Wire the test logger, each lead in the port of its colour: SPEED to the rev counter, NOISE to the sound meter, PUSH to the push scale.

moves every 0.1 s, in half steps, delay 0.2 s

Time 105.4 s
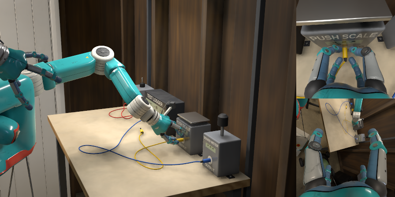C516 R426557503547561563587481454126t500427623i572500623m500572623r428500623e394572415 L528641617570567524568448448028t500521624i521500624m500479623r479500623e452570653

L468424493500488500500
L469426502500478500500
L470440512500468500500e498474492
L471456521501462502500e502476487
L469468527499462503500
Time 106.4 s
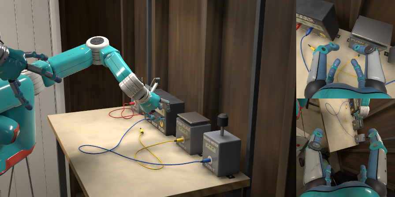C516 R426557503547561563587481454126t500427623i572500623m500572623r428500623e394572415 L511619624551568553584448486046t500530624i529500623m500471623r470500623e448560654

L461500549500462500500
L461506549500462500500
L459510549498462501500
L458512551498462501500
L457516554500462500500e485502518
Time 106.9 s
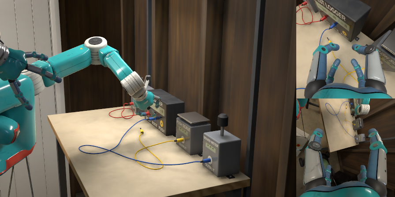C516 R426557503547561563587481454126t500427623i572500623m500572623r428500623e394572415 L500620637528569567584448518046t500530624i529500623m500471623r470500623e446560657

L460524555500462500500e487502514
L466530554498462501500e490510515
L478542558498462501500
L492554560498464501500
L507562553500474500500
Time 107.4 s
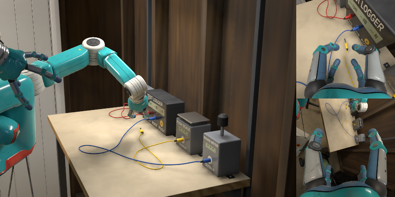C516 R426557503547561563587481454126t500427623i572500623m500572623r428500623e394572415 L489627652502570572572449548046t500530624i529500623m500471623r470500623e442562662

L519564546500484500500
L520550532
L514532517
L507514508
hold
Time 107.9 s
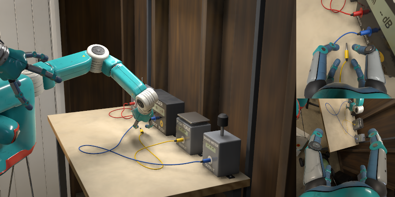C516 R426557503547561563587481454126t500427623i572500623m500572623r428500623e394572415 L492643665489570571562450560046t500530624i529500623m500471623r470500623e445570661

L500498500
hold
L498498501t500495500i495500500m500505500r505500500
L497504502t500494500i494500500m500506500r506500500
L496512505t500494500i494500500
L497516506499498498500t500498499i497500499m500503499r502500499
L497518506t500492497i489500496m500511496r511500496
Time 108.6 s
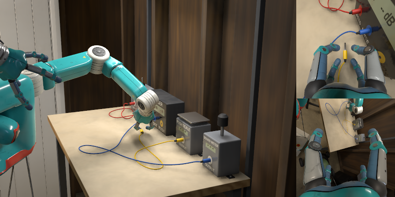C516 R426557503547561563587481454126t500427623i572500623m500572623r428500623e394572415 L493644665489570571562449560039t500526624i526500624m500474624r473500623e446571661

L498518504500500500500t500498500i498500500m500502500r503500500
L498518501t500494498i492500497m500507497r508500497
L500514500t500500502i500500502m500500502r499500502
L500508500t500497501i498500501m500502501r502500501
L497504499t500498501i499500502m500501502r501500502
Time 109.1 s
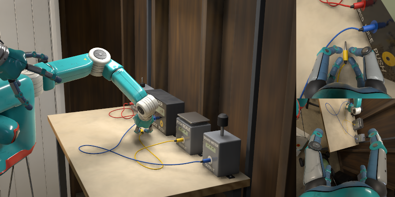C516 R426557503547561563587481454126t500427623i572500623m500572623r428500623e394572415 L492650666489570571562449560025t500520622i519500622m500481622r481500622e447574660

L497502499t500495500i496500501m500504501r504500501
Lt500495500i495500500m500499500r499500500
L498500501t500495500i494500500m500499500r499500500
Lt500495500i494500500
Lt500495500i494500500
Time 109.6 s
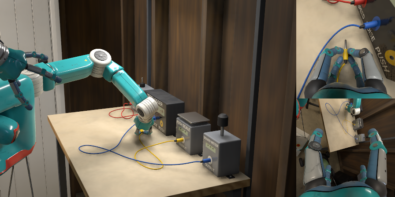C516 R426557503547561563587481454126t500427623i572500623m500572623r428500623e394572415 L492652666489570571562449560018t500514623i515500624m500483624r483500624e447574660

Lt500495500i494500499
Lt500495500i494500499
Lt500495500i494500500
Lt500496498i494500497m500505498r505500498
Lt500492494i487500491m500513494r512500494
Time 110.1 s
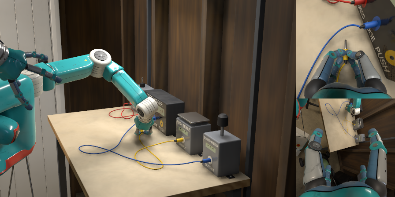C516 R426557503547561563587481454126t500427623i572500623m500572623r428500623e394572415 L492652666489570571562449560012t500508624i508500624m500482623r482500623e447574660

Lt500481485i472500476m500528482r528500482
Lt500475479i466500467m500534473r534500473
Lt500481486i471500476m500528481r529500481
Li472500476m500526482r528500481
hold
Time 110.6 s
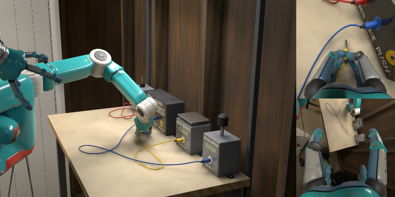C516 R426557503547561563587481454126t500427623i572500623m500572623r428500623e394572415 L492652666489570571562449560004t500504621i505500622m500486621r485500621e447575660

hold
L500496500
L500492500
L500486500
L498480501
L498476501
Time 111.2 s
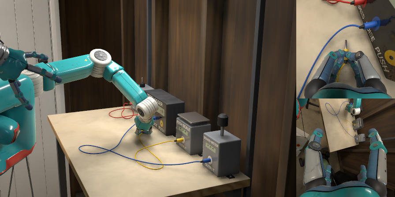C516 R426557503547561563587481454126t500427623i572500623m500572623r428500623e394572415 L493651666489570571562449560004t500504621i505500622m500486622r485500622e447574660

L498474501
L498482501
L498492501
hold
hold
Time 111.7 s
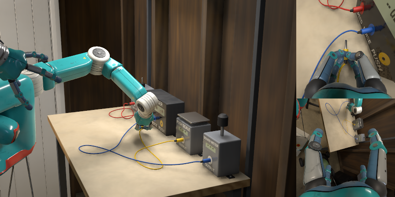C516 R426557503547561563587481454126t500427623i572500623m500572623r428500623e394572415 L492647666489570570562449560004t500504621i505500622m500486622r485500622e446572661

L498494501500506500500
L499488498500512500500
L498486497500520500500
L498488497502528499500e485482511
L499488498502534499500m499527482r528501481
L500488496500536500500m499527482r528501481
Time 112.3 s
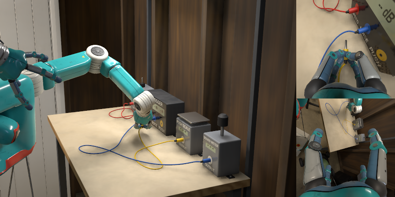C516 R426557503547561563587481454126t500427623i572500623m500572623r428500623e394572415 L493645666497570571569449552004t500504621i505500622m500486622r485500622e444571663

L498490497500536500500m499527482r528501481
L500492496500538500500r528501481
L500492496502538499500m499527481r528501481
L500492496502536499500m499527481r528501481
L500492496500536500500m499527481r528501481
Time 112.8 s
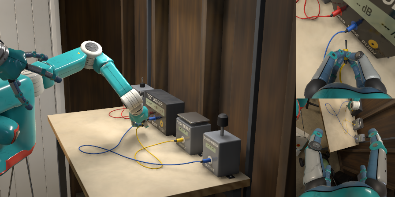C516 R426557503547561563587481454126t500427623i572500623m500572623r428500623e394572415 L493643664522570568582449525004t500504621i505500622m500486622r485500622e437567668

L500494496500538500500m499527481r528501481
L500494496502538499500m499527481r528501481
L500494496502536499500m499527481r528501481
L501494497500536500500m499527481r528501481
L501496497500538500500m499527481r528501481
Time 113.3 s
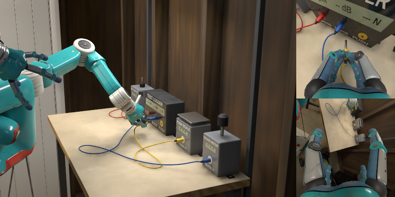C516 R426557503547561563587481454126t500427623i572500623m500572623r428500623e394572415 L494642662545569557585448494004t500504621i505500622m500486622r485500622e428565674

L501496497500538500500m499527481r528501481
L501496497500536500500m499527481r528501481
L503496498500534500500m499527481r528501481
L503498498502530499500m499527481r528501481
L504498500502522499500m499527481r528501481
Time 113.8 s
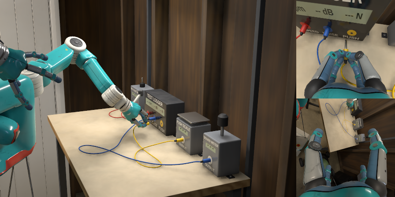C516 R426557503547561563587481454126t500427623i572500623m500572623r428500623e394572415 L495641661562568538578448465004t500504621i505500622m500486622r485500622e418564679

L503500501500514500500m499527481r528501481
L503498501m499527481r528501481
Lm499527481r528501481
Lm499527481r528501481
Lm499527481r528501481
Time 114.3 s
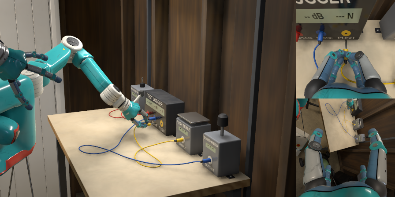C516 R426557503547561563587481454126t500427623i572500623m500572623r428500623e394572415 L496641660567568529572449453004t500504621i505500622m500486622r485500622e414563680

Lm499527481r528501481
L504500502500502500500m499527481r528501481
L512502505m499527481r528501481
L516502507m499527481r528501481
L516500507497500499500m499527481r528501481
L513498506m499527481r528501481
L513498506m499527481r528501481
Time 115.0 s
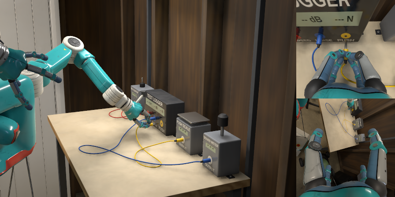C516 R426557503547561563587481454126t500427623i572500623m500572623r428500623e394572415 L499642662568568528572448453004t500504621i505500622m500486622r485500622e415563680

L510498506m499527481r528501481
L509498504m499527481r528501481
L506498503m499527481r528501481
L505498502m499527481r528501481
Lm499527481r527501481
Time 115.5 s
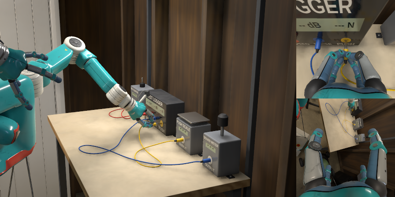C516 R426557503547561563587481454126t500427623i572500623m500572623r428500623e394572415 L502642663568568527571448453004t500504621i505500622m500486622r485500622e417564679

Lm498527481r527501481
Lm498527481r527502481
Lm498527481r527502481
L500496500m498527481r527502481
L504496502m498527481r527502481
L506496503m498527481r527502481
L509498504m498527481r527502481
L509498504m498527481r527502481
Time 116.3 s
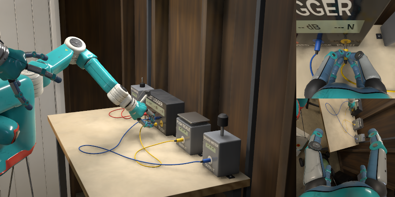C516 R426557503547561563587481454126t500427623i572500623m500572623r428500623e394572415 L504642663568568527571448453004t500504621i505500622m500486622r485500622e417564679

L509496504t500481485i470500473m498529479r529502479
L512496505t500479483i467500469m498532475r532502475
L515496506t500477480i465500464m499534471r535501471
L516498507t500476479i464500462m499536469r536501469
L513498506m499536469r536501469
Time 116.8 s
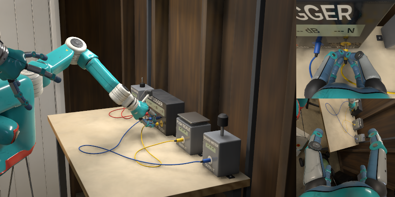C516 R425557503547561563587481454126t500427623i572500623m500572623r428500623e394572415 L506642664568568527572448454004t500503621i505500622m500486622r486500621e419564678

L516496507m499536469r536501469
L518496508m499536469r536501469
L521496509m499536469r536501469
L524496509t500477480m500536468
L522496510
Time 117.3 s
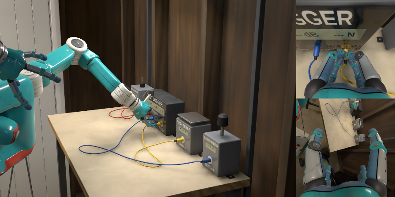C516 R425557503547561563587481454126t500427623i572500623m500572623r428500623e394572415 L507642665567569527572448454003t500503620i505500622m500486622r486500621e420564678

L518496508
L518496508
L524496509
L527496510
L503500501500500500500
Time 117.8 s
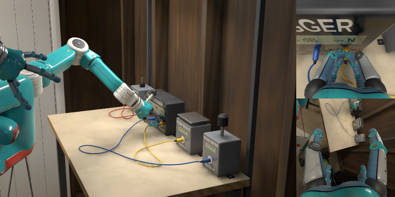C516 R425557503547561563587481454126t500427623i572500623m500572623r428500623e394572415 L509642666567569527572448454003t500503620i505500622m500486622r486500621e421565677

L501498502501500497500
hold
L503498501
hold
hold
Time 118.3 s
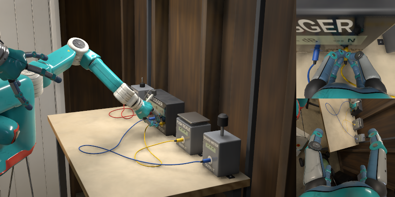C516 R425557503547561563587481454126t500427623i572500623m500572623r428500623e394572415 L510642666567569527572448454003t500503620i505500622m500486622r486500621e421565678

L500496500
L497496499502502499500
hold
L497496499t500479482i466500466m500534472r534500472
Lt500483487i470500474m500529479r529500479
Lt500484488i471500475m500528480r528500480
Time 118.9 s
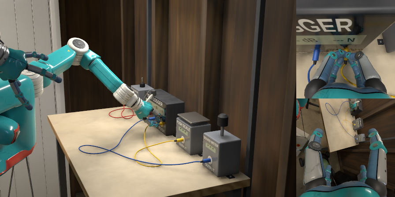C516 R426557503547561563587481454126t500427623i572500623m500572623r428500623e394572415 L509642666568568527571448453003t500503620i505500622m500486622r486500621e421565678

Li472500476m500527481r527500481
hold
L497496499
hold
Lt500483487i470500474m500529479r529500479
Li471500475m500528480r528500480
Lt500481485i468500471m500531476r531500477
Lt500479483i466500467m500534473r533500473
Lt500489493i480500486m500519489r519500489
Lt500501500i499500500m500501500r501500500
Lt500502500i501500500m500499500r499500500
Lt500503500i502500500m500498500r497500500
Lt500502499i502500499m500497499r497500499
Lt500510501i511500499m500492500r492500500
Lt500512501m500490500r490500500
Lt500511502i509500500m500491501r492500501
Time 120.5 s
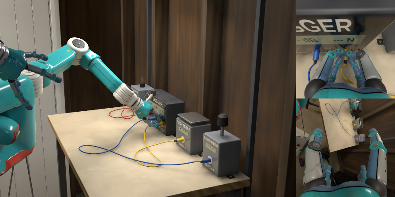C516 R426557503547561563587481454126t500427623i572500623m500572623r428500623e394572415 L509642666568568527571448452011t500507621i509500623m500483622r482500622e420565678

Li505500501m500498501r498500501
Lt500503501m500503501r503500501
Lm500506500r506500500
Li501500500
L497496499r503500500
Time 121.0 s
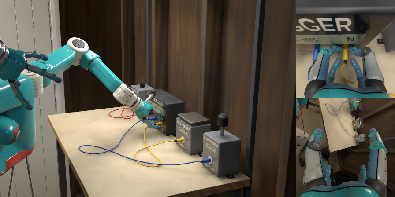C516 R426557503547561563587481454126t500427623i572500623m500572623r428500623e394572415 L509642666568568527571448452031t500519623i520500623m500475623r475500623e420565678

L495496498t500502500
L494496497t500501500
L492496498
L492496498
hold
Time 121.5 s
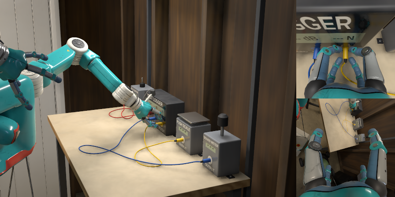C516 R426557503547561563587481454126t500427623i572500623m500572623r428500623e394572415 L508642665568568527571448453028t500521623i520500623m500479623r479500623e420564678

hold
hold
hold
L489484497
L475470493t500504500i505500500m500495500r495500500
L460452486t500509500i509500500m500491500r491500500
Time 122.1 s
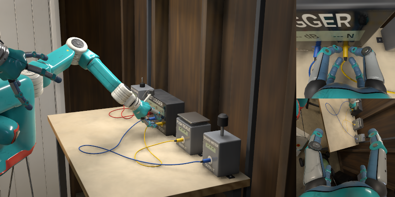C516 R426557503547561563587481454126t500427623i572500623m500572623r428500623e394572415 L507642665568568527571448452028t500521623i521500623m500479623r479500623e419564678

L448438481
L443426480
L440420479
L443412481499498503500
L449408487
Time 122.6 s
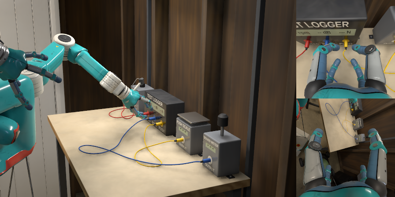C516 R426557503547561563587481454126t500427623i572500623m500572623r428500623e394572415 L495626660568568527571448452045t500529623i529500623m500471623r471500623e406560682

L457412490499500503500e444502507
L465426490e459508505
L476456491
L487488489498500501500
hold
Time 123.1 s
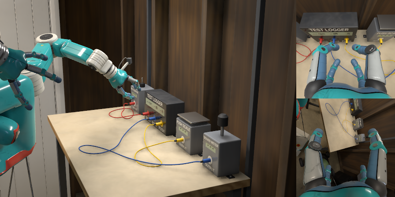C516 R425557503547561563587481454126t500427623i572500623m500572623r428500623e394572415 L483604656567569527572449453046t500530623i529500623m500470623r471500623e390560683

hold
hold
hold
hold
L500498500
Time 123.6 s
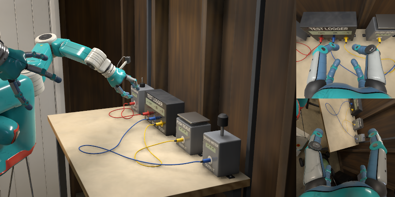C516 R425557503547561563587481454126t500427623i572500623m500572623r428500623e394572415 L482604655567569527572449453046t500530623i529500623m500470623r471500623e389560683

hold
L500498500
hold
hold
hold
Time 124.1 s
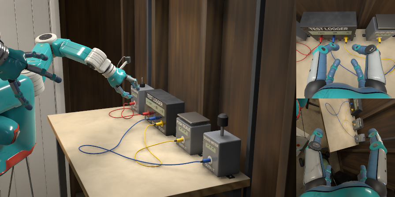C516 R426557503547561563587481454126t500427623i572500623m500572623r428500623e394572415 L482604655567570527572449453046t500530623i529500623m500470623r471500623e389560683

done
